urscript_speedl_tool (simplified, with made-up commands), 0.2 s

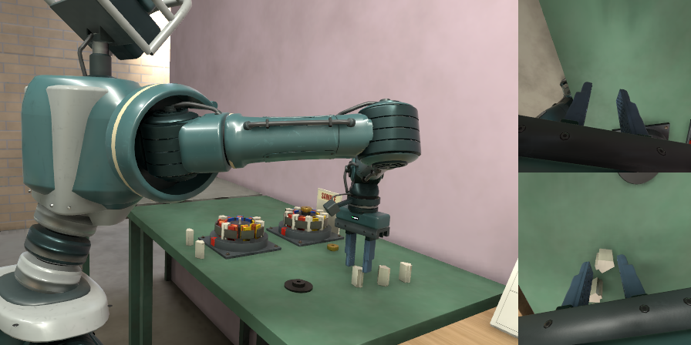R 236 336 888, 1 100 0, -64 1 77, 35. L -249 255 1325, 0 100 0, 99 -1 16, 35. Base. Camera 1206, 1 16 99, 100 -5 0

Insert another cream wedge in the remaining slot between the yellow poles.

right: speedl(in_tool([0.000, 0.000, 0.000, 0.00, 0.00, 0.00]), a=5)
right: rq_move(251)
left: speedl(in_tool([0.000, 0.000, 0.000, 0.00, 0.00, 0.00]), a=5)
left: rq_move(173)
set_base([0.000, 0.000, 0.00])
